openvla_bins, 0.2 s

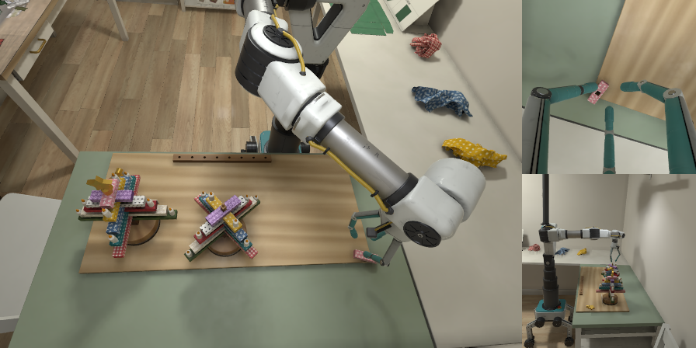R 262 171 652, -9 51 86, 10 -85 51, 42, tips 0 -27 200, 24 14 199, -23 14 199. Base. Camera 740, 9 -51 -85

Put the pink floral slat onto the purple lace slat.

142 144 149 127 134 138 61 128 128 128 128 128 128 128 128 128 128 128 128
